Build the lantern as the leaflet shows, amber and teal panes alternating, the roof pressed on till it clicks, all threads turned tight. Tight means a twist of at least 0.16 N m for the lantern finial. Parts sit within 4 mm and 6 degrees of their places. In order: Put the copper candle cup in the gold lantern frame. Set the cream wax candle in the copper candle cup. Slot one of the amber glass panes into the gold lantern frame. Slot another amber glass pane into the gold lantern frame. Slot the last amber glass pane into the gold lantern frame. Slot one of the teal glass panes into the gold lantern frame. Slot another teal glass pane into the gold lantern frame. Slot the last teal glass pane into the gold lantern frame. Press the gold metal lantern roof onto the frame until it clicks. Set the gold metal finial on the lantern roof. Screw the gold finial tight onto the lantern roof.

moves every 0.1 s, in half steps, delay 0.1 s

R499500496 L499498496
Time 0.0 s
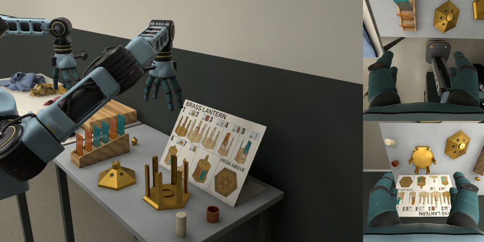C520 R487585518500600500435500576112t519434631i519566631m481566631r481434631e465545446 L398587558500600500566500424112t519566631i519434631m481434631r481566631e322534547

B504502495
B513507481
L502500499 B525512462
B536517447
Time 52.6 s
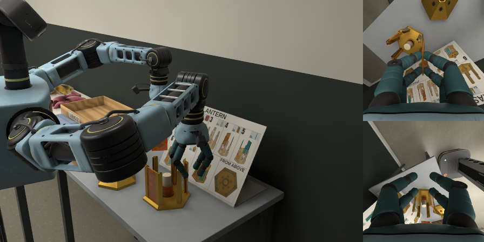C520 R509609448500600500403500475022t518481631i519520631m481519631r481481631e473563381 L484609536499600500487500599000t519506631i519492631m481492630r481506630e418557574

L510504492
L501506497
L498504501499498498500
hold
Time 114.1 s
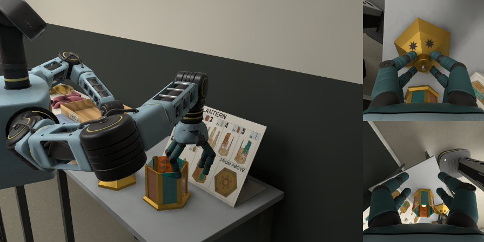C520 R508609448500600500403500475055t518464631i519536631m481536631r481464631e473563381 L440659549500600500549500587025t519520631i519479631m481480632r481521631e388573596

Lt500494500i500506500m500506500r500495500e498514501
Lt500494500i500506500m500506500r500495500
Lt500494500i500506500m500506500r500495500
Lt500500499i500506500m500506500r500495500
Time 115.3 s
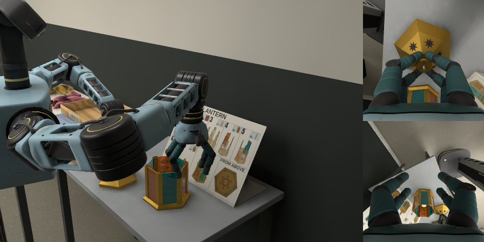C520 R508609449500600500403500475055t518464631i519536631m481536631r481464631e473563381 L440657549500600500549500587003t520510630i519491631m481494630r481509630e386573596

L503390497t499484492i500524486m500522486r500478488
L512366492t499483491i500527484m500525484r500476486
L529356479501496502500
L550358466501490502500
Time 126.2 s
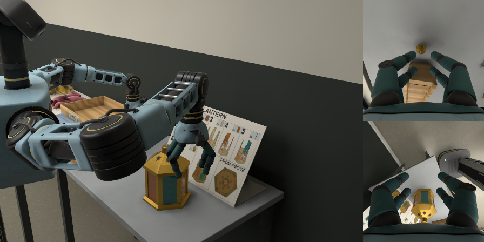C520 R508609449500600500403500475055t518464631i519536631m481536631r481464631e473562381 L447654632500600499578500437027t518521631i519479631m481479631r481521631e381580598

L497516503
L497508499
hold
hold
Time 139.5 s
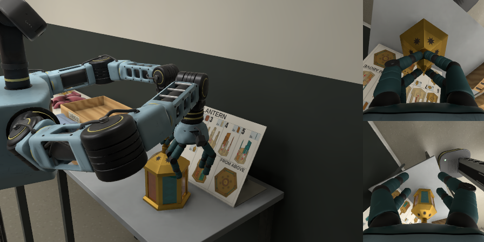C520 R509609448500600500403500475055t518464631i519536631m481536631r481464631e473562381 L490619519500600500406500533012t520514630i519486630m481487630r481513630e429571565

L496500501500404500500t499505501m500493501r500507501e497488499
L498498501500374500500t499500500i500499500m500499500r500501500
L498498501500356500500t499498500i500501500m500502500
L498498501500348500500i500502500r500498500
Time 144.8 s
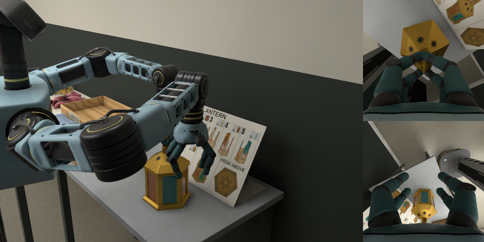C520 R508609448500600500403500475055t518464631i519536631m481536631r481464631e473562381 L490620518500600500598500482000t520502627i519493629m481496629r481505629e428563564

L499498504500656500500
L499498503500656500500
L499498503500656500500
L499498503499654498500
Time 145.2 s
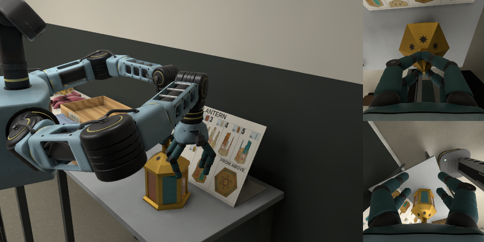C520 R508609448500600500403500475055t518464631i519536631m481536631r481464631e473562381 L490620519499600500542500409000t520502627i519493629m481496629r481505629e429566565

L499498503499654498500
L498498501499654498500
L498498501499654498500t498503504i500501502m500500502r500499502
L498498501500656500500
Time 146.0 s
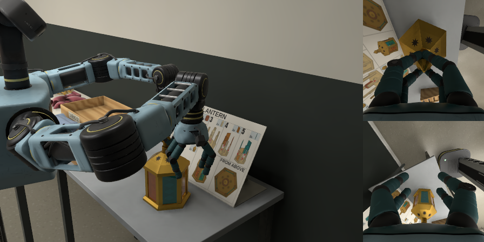C520 R508609448500600500403500475055t518464631i519536631m481536631r481464631e473562381 L490620519500600500408500460000t520503630i519491632m481495631r481507632e429569565

L496504501500632500500t498470476i500547455m500544455r500454455
L496502501500606500500i500546456m500543456r500455455
L496502501501568502500t497472478
hold
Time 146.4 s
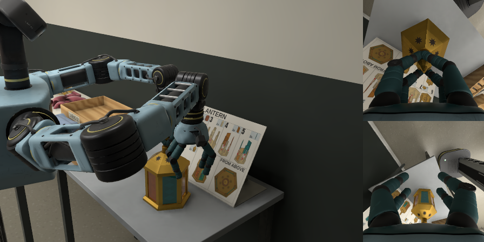C520 R508609448500600500403500475055t518464631i519536631m481536631r481464631e473562381 L490620519501600500404501529000t521501628i519492631m481497630r481506631e429570566

hold
hold
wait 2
Lt498476481i500543461m500540462r500458461
L494500502t498490493i500527482m500523483r500475482
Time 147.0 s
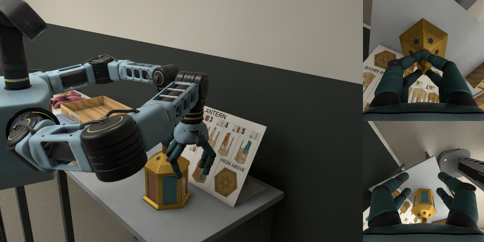C520 R508609448500600500403500475055t518464631i519536631m481536631r481464631e473562381 L490620518500600500408500538000t521501628i519492631m481497630r481506631e429570565

L494498502498500501500t498509501i500501497m500497498r500501497
L494498502498496501500t498515503i500491500m500487501r500511500
L494496502500472500500t498515503i500489500m500486501r500512500
L492496503500440500500t498515503i500489501m500487501r500512501
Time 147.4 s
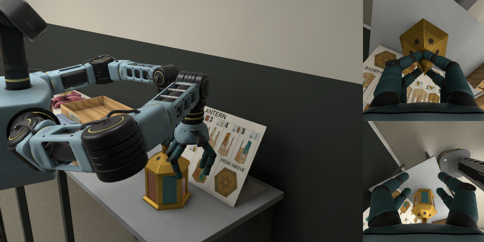C520 R509609448500600500403500475055t518464631i519536631m481536631r481464631e473562381 L490620519500600500406500535011t520513630i519486631m481487631r481513630e429571565

L494498502500402500500i500494501m500494501r500507501
L498500501500374500500t499501500i500499500m500499500r500501500
L500498500500356500500t500497500i500502500r500499500
L498498501500348500500i500502500r500498500e497486499
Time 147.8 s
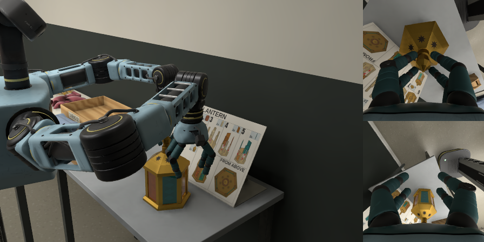C520 R508609448500600500403500475055t518464631i519536631m481536631r481464631e473562381 L490620519500600500403500476021t518519631i519481631m481482631r481519631e429570565

L496498501500344500500m500501500
L496498501500344500500
L496498501499344498500
L498498501499344498500
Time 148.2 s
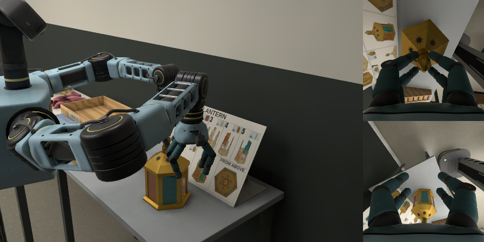C520 R508609448500600500403500475055t518464631i519536631m481536631r481464631e473562381 L490619519500600500454500411018t519517631i519483631m481483631r481517631e429568565

L496498501500344500500
L496498501500344500500
L496498501500346500500
L498498501500346500500
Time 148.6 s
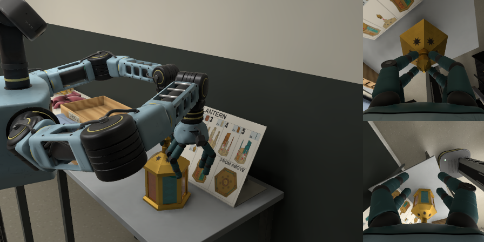C520 R508609448500600500403500475055t518464631i519536631m481536631r481464631e473562381 L490619519500600500527500404018t519517631i519483631m481483631r481517631e429566565

L498498501500346500500e498482494
L496498501500344500500
L496498501500344500500
L496498501500344500500
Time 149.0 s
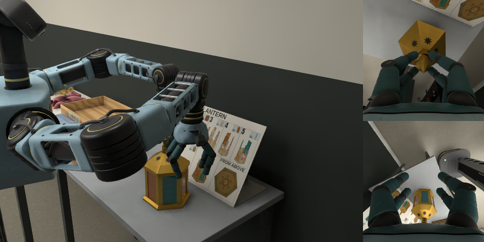C520 R508609448500600500403500475055t518464631i519536631m481536631r481464631e473562381 L490619519500600500590500457018t519517631i519483631m481483631r481517631e428564565

L496498501500344500500
L498498501500344500500
L498498501500344500500
L498498501500344500500
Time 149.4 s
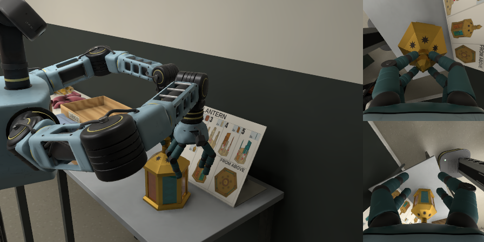C520 R508609448500600500403500475055t518464631i519536631m481536631r481464631e473562381 L490619519500600500592500540018t519517631i519483631m481483631r481517631e428562564

L496498501500344500500
L496498501500344500500e499480490
L496498501500346500500
L496498501498350501500
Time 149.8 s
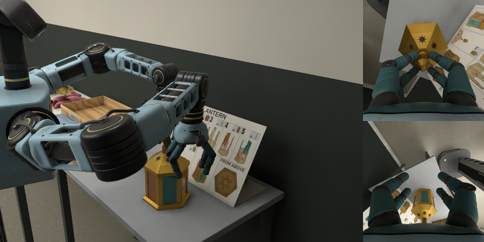C520 R508609448500600500403500475055t518464631i519536631m481536631r481464631e473562381 L490619519500600500529500596018t519517631i519483631m481483631r481517631e428559563

L498498501498368501500
L498498501500394500500
L496500501500434500500
L496500501500466500500
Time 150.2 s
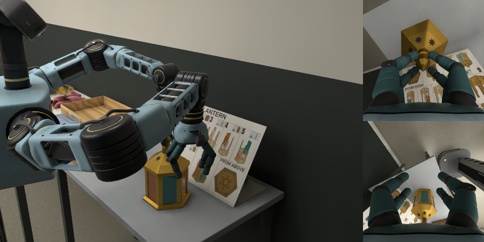C520 R508609448500600500403500475055t518464631i519536631m481536631r481464631e473562381 L490619519500600500457500590018t519517631i519483631m481483631r481517631e427556562

hold
L496498501
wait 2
Lt500494500i500505500m500505500r500496500
hold
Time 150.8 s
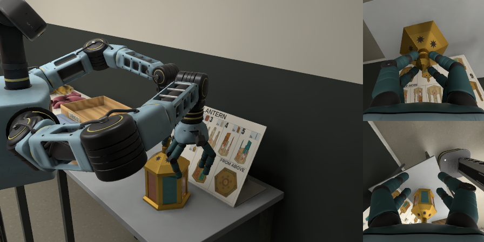C520 R508609448500600500403500475055t518464631i519536631m481536631r481464631e473562381 L490619519500600500452500588018t519517631i519483631m481483631r481517631e427555562

L498500501t500494500i500505500m500505500r500496500
L498502501t500494500i500505500m500505500r500496500
L498504501499502498500t500499500i500500499m500505500r500496500
L498506501499506498500i500499500m500501500r500496500
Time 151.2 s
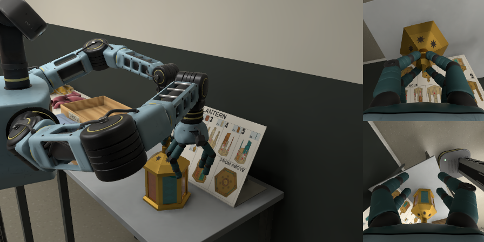C520 R508609448500600500403500475055t518464631i519536631m481536631r481464631e473562381 L490619519500600500452500588008t519511632i519487631m481488631r481513631e427555562

L497506503500530500500m500499500r500498500
L497504503500560500500t500484493i500521491m500520490r500481491
L496502501500598500500t500472483i500538474m500537474r500465475
L498500501500626500500t499469478i500544463m500542464r500461466
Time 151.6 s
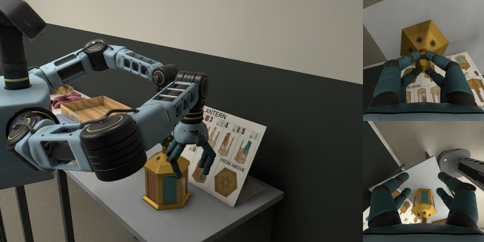C520 R508609448500600500403500475055t518464631i519536631m481536631r481464631e473562381 L490620519500600500464500593004t519509631i519488631m481491631r481508630e427556562

L496498501500644500500t498471478i500543460m500542460r500460462
L496498501500650500500t498474480m500540462r500461463e503514503
L497498503500654500500t498474480
L497498503499654498500
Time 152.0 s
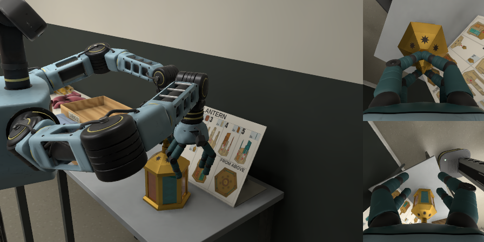C520 R508609448500600500403500475055t518464631i519536631m481536631r481464631e473562381 L490620518500600500535500594000t520502627i519492630m481495629r481505629e428559563

L497498503499656498500
L497498503502656499500
L497498503502656499500
L497498503502654499500
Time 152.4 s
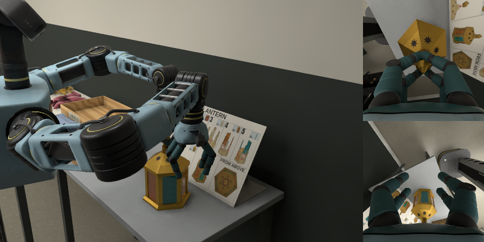C520 R508609448500600500403500475055t518464631i519536631m481536631r481464631e473562381 L490620518500600500597500525000t520501627i519492630m481495629r481505629e428563564

L497498503500654500500
L497498503499654498500
L497498503499656498500
L499498503499656498500
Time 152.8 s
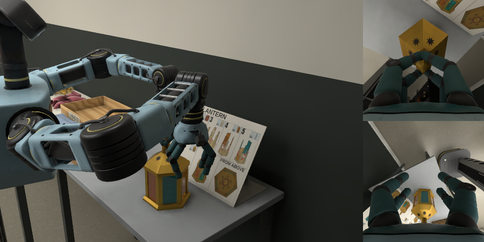C520 R508609448500600500403500475055t518464631i519536631m481536631r481464631e473562381 L490620518499600500588500453000t520502627i519492630m481495629r481505629e429565565

L499498503500656500500
L499498503500654500500
L499498503499654498500
L499498503499654498500e499506503
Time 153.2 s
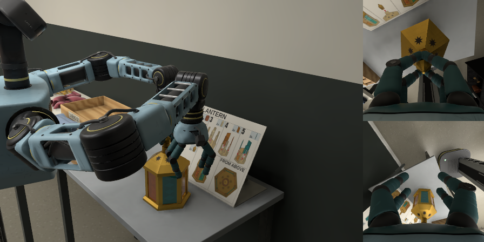C520 R508609448500600500403500475055t518464631i519536631m481536631r481464631e473562381 L490620518499600500522500403000t520501627i519492630m481495629r481505629e429567565

L499498503499656498500
L499498503500656500500
L498498501500656500500
L498498501500656500500
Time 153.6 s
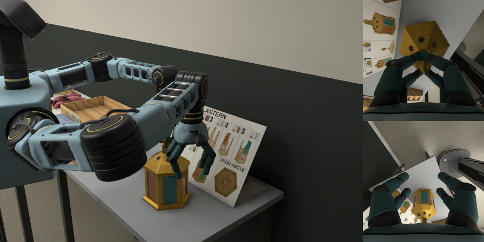C520 R508609448500600500403500475055t518464631i519536631m481536631r481464631e473562381 L490620519500600500442500419000t521502627i519492630m481496629r481505629e429568565

L498498501500656500500t498503503i500502501m500500502r500500502
L498498501500652500500
L496498501500632500500t498502503r500499502
L496500501500604500500i500505500
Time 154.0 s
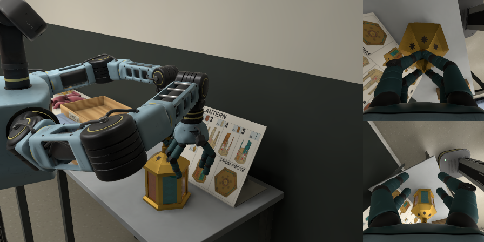C520 R508609448500600500403500475055t518464631i519536631m481536631r481464631e473562381 L490620519500600500400500501000t521504630i519491631m481494631r481507631e429570565

L496502501500566500500t498489494i500522488m500521488r500479488
Lt498476484i500539471m500538471r500462471
Lt498469475i500547454m500545455r500455455
Li500546455
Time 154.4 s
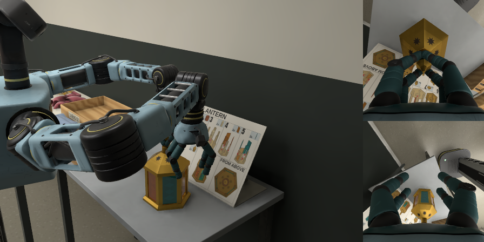C520 R508609448500600500403500475055t518464631i519536631m481536631r481464631e473562381 L490620519500600500407500537000t521502629i519492632m481496631r481506631e429571565

Lt498472478
Lt498473479m500543456r500456456
Lt498476482i500543461m500540462r500459462
L494500502500500500500t499491493i500527481m500523482r500475482
L494498502t499510501i500502496m500497497r500501497
Lt499517503i500491499m500487500r500511500
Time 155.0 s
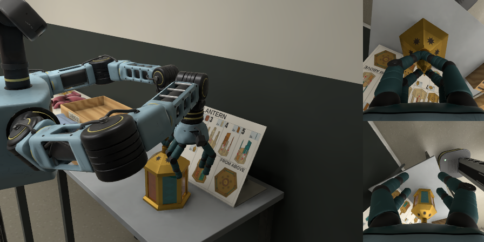C520 R509609448500600500403500475055t518464631i519536631m481536631r481464631e473562381 L490620519501600500407500538000t520501628i519491631m481496630r481506631e429571565

L494496502500486500500m500487502r500511501
L496494501500458500500t499513503i500491501m500488502r500511501
L496496501500422500500t499506501r500506501
L498498501498386501500t499501500i500499500m500498500r500501500e502490495
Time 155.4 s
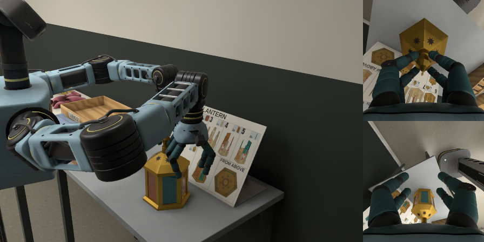C520 R508609448500600500403500475055t518464631i519536631m481536631r481464631e473562381 L490620519500600500404500527019t519518631i519483631m481483631r481517631e429571566

L498500501498364501500m500501500
L498498501500352500500t500498500i500501500
L496498501500348500500r500499500
L496498501500346500500
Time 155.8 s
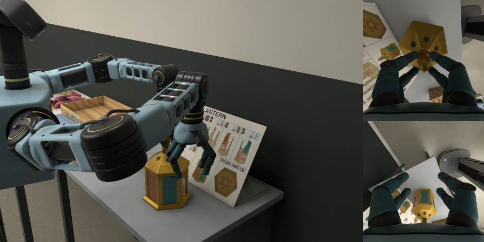C520 R508609448500600500403500475055t518464631i519536631m481536631r481464631e473562381 L490620519500600500410500456019t519518631i519483631m481483631r481518631e429569565

L496498501499344498500
L496498501500344500500
L496498501500344500500
L496498501500344500500e499484496
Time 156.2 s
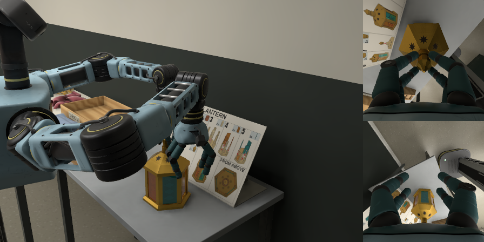C520 R508609448500600500403500475055t518464631i519536631m481536631r481464631e473562381 L490620519500600500474500403018t519517631i519483631m481483631r481517631e429568565

L498498501500344500500
L498498501500344500500
L498498501500346500500
L496498501500346500500
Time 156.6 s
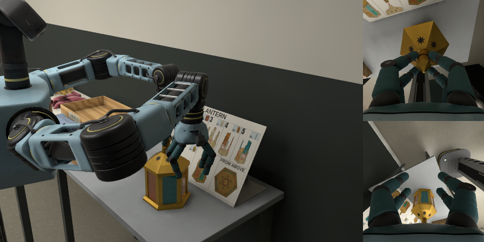C520 R508609448500600500403500475055t518464631i519536631m481536631r481464631e473562381 L490619519500600500556500417018t519517631i519483631m481483631r481517631e429565565

L496498501500346500500
L496498501500344500500
L496498501500344500500
L496498501500344500500e499480492
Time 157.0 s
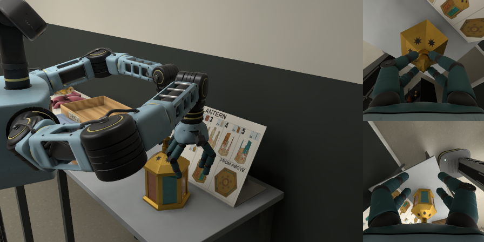C520 R508609448500600500403500475055t518464631i519536631m481536631r481464631e473562381 L490619519500600500599500487018t519517631i519483631m481483631r481517631e428564565

L498498501500344500500
L498498501500344500500
L498498501500344500500
L496498501500346500500
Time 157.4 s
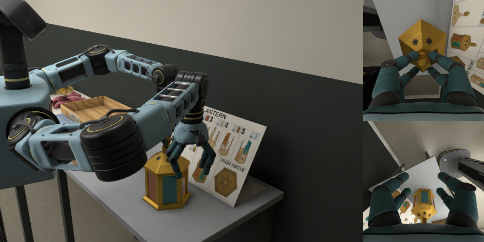C520 R508609448500600500403500475055t518464631i519536631m481536631r481464631e473562381 L490619519500600500574500567018t519517631i519483631m481483631r481517631e428560564

L496498501500346500500
L496498501498346501500
L498498501498358501500
L498498501498380501500
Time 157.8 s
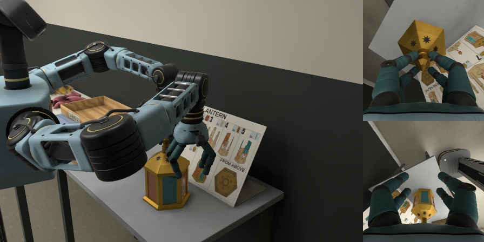C520 R508609448500600500403500475055t518464631i519536631m481536631r481464631e473562381 L490619519500600500489500599018t519517631i519483631m481483631r481517631e427557562

L496498501500414500500
L496500501500450500500
hold
hold
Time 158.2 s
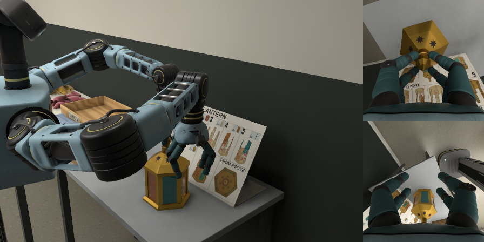C520 R508609448500600500403500475055t518464631i519536631m481536631r481464631e473562381 L490619519500600500453500588018t519517631i519483631m481483631r481517631e427556562

hold
hold
Lt500495500i500504500m500505500r500496500
hold
Lt500495500i500504500m500505500r500496500
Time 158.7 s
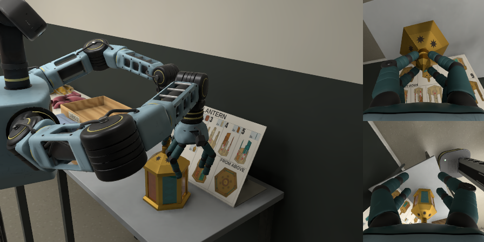C520 R508609448500600500403500475055t518464631i519536631m481536631r481464631e473562381 L490619519500600500453500588014t519515631i519485631m481485631r481515631e427556562

L496500501500502500500t500495500i500504500m500505500r500496500
L496504501t499500500i500499500m500505500r500496500e501496496
L496506501500506500500t500501500m500505500r500496500
L498504501500530500500m500506500r500495500
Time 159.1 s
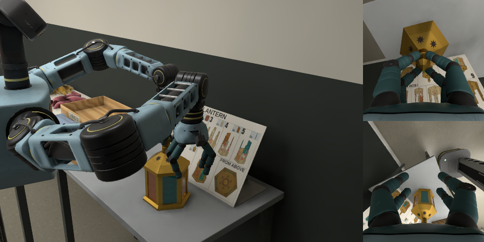C520 R508609448500600500403500475055t518464631i519536631m481536631r481464631e473562381 L490620519500600500454500589010t519512631i519486631m481490632r481511631e427555562

L498502501500560500500m500506499r500495500
L496502501500598500500t500493497i500509497m500510495r500492496
L496500501500626500500t500479489i500529484m500528481r500473482
L494500502500644500500t499470480i500542468m500540464r500460465
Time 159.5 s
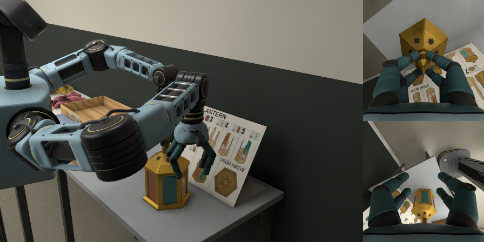C520 R509609448500600500403500475055t518464631i519536631m481536631r481464631e473562381 L490620519500600500486500599007t519510630i519487630m481495631r481507630e427556562

L496498501499650498500t499470478i500543462m500542458r500458460
L496498501499654498500t498475482i500540464
L497496503500654500500t498477483m500541459
L497496503502654499500
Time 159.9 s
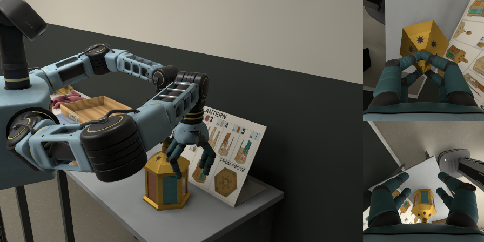C520 R508609448500600500403500475055t518464631i519536631m481536631r481464631e473562381 L490621518500600499563500577000t520502626i519492629m481496629r481506630e428560564

L497496503502654499500
L497496503502654499500
L497496503500656500500
L497498503500656500500
